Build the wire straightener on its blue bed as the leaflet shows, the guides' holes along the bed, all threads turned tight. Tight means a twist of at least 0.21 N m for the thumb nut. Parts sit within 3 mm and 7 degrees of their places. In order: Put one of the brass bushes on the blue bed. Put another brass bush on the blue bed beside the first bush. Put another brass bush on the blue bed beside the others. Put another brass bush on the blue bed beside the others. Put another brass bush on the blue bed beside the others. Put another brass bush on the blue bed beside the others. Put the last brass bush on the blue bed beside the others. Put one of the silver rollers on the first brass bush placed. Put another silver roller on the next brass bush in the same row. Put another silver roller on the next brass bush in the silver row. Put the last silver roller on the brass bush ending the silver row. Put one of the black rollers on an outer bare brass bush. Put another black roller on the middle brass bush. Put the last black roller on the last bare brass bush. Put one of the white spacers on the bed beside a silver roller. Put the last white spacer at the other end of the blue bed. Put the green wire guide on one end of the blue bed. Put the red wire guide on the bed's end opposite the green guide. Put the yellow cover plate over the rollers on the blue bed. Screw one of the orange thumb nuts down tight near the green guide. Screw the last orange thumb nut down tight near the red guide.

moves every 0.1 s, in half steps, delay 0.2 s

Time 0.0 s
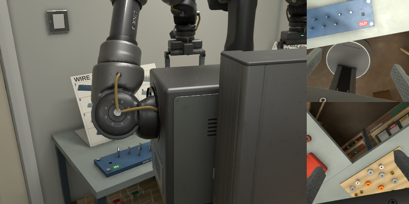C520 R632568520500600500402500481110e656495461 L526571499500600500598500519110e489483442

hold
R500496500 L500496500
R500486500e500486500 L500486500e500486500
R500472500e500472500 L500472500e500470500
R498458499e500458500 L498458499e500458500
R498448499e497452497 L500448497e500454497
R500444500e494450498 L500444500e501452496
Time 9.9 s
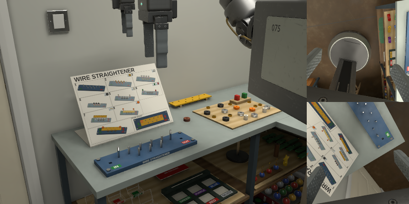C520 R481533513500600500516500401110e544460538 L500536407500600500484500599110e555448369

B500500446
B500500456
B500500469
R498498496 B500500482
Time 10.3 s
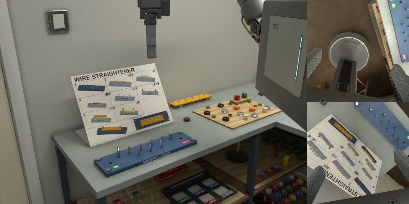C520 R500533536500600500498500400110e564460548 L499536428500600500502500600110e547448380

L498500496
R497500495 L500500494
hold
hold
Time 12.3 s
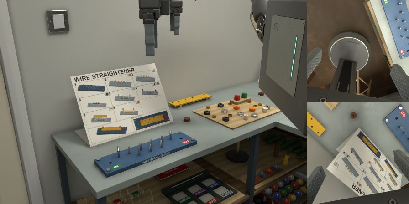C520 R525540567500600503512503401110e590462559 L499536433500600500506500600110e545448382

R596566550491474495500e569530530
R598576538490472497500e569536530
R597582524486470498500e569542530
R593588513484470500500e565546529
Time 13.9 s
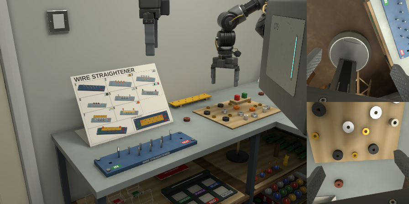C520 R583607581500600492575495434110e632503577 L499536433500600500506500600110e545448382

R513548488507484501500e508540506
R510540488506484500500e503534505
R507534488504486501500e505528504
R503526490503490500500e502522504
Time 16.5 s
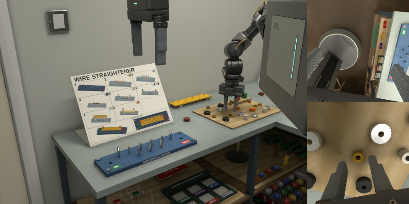C520 R590636576500600500587500450034e629520581 L498536406500600500456500590110e539449354

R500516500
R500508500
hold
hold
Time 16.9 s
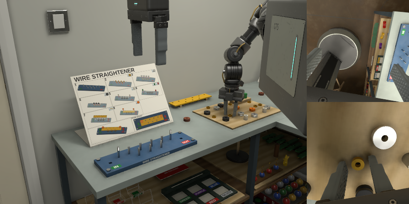C520 R590641576500600500587500450034e627521582 L498536406500600500456500590110e539449354

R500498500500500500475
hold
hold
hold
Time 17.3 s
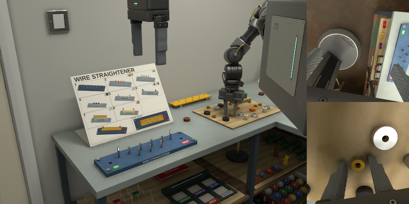C520 R590641576500600500587500450025e627521582 L498536406500600500456500590110e539449354

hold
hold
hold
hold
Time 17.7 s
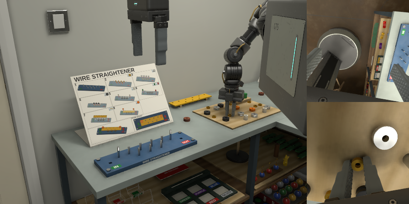C520 R590641576500600500587500450018e627521582 L498536406500600500456500590110e539449354

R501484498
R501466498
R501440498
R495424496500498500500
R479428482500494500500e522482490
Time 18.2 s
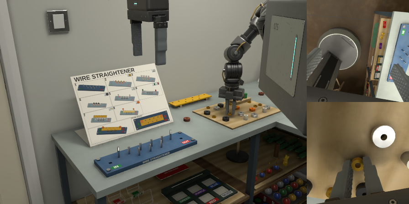C520 R590636576500600500587500451018e631518580 L498536406500600500456500590110e539449354

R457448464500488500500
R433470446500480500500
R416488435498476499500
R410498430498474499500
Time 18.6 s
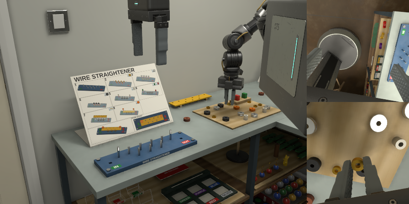C520 R584623571500600501590501456018e630517580 L498536405500600500456500590110e539449354

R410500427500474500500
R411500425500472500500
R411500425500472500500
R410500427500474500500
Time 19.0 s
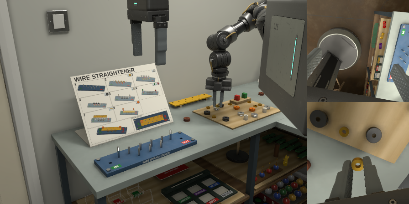C520 R566623557500600500596500473018e609526586 L498536406500600500456500590110e539449354

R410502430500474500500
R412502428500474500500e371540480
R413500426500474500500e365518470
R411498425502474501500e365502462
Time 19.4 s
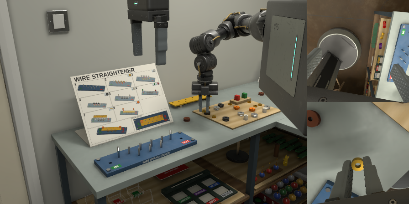C520 R548623543500600500600500492018e583537584 L498536406500600500456500590110e539449354

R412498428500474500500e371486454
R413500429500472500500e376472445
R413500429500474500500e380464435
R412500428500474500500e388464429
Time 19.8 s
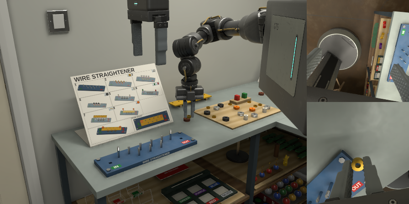C520 R530623528500600500599500510018e556535575 L498536406500600500456500590110e539449354

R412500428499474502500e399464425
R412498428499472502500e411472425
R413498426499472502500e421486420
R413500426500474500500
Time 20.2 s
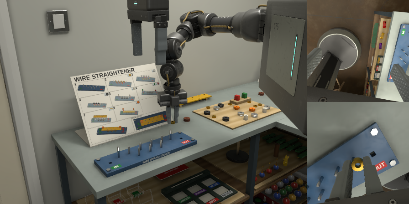C520 R512623514500600500596500529018e535528560 L498536406500600500456500590110e539449354

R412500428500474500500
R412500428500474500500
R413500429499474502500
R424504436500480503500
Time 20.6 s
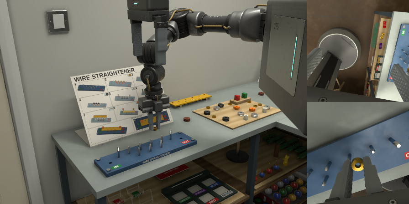C520 R494623499501600500588499547018e520528543 L498536406500600500456500590110e539449354

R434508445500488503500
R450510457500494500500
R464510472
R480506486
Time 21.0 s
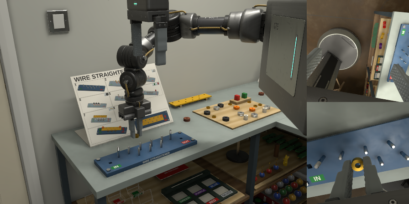C520 R478624486500600500582500557018e512529527 L498536405500600500456500590110e539449354

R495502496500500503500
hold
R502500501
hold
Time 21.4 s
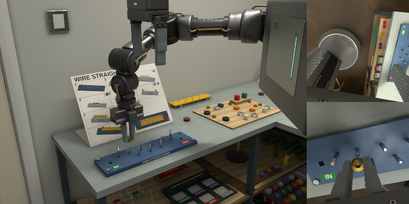C520 R475625484500600500582500558018e511530525 L498536406500600500456500590110e539449354

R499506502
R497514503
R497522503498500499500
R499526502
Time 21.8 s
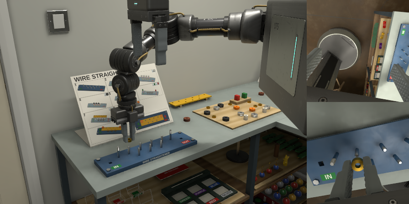C520 R475626484500600500582500558018e511531525 L498536406500600501456500590110e539449354

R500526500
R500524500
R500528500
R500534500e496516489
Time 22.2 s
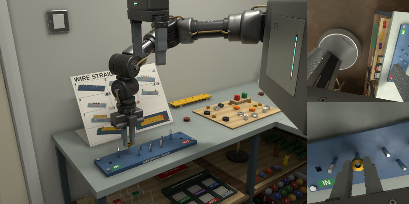C520 R475631484500600500582500558018e511534524 L498536406500600500456500590110e539449354

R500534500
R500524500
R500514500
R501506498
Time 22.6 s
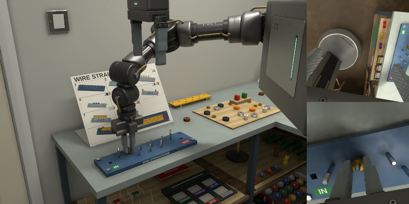C520 R474638484500600500582500558018e511538522 L498536406500600500456500590110e539450354

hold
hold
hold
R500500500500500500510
